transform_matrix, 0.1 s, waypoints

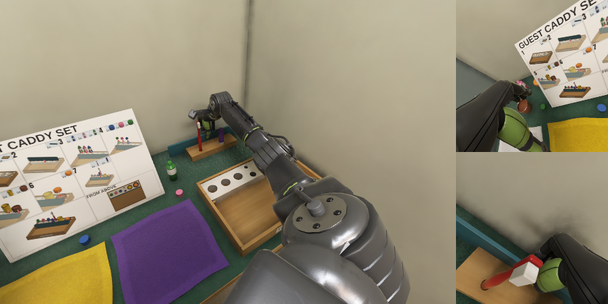R 597 -581 59, 2 0 -100, 95 -32 1, 2, tips 15 37 124, 17 54 125, 3 54 124, -13 54 122, -28 52 109. L 558 90 238, 0 0 -100, -100 0 0, 96, tips 15 12 123, 21 -106 124, 4 -106 125, -13 -107 122, -28 -104 102. Base. Head -52 40. Camera 76 -70 573, 47 -60 -65, -79 -62 0
right matrix: 0.322 0.947 0.015 0.597 0.947 -0.322 0.000 -0.581 0.005 0.014 -1.000 0.059; gripper: 0.002; thumb: 0.015 0.037 0.124; index: 0.017 0.054 0.125; middle: 0.003 0.054 0.124; ring: -0.013 0.054 0.122; little: -0.028 0.052 0.109
left matrix: 0.001 -1.000 -0.003 0.558 -1.000 -0.001 0.002 0.090 -0.002 0.003 -1.000 0.238; gripper: 0.096; thumb: 0.015 0.012 0.123; index: 0.021 -0.106 0.124; middle: 0.004 -0.106 0.125; ring: -0.013 -0.107 0.122; little: -0.028 -0.104 0.102
base: 0.000 0.000 0.000
head: -0.908 0.699

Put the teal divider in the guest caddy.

right matrix: 0.328 0.944 0.016 0.597 0.945 -0.328 -0.001 -0.582 0.005 0.015 -1.000 0.078; gripper: 0.000; thumb: 0.018 0.068 0.109; index: 0.020 0.036 0.117; middle: 0.004 0.049 0.122; ring: -0.012 0.048 0.120
left matrix: 0.001 -1.000 -0.002 0.557 -1.000 -0.001 0.001 0.090 -0.001 0.002 -1.000 0.238
head: -0.896 0.698
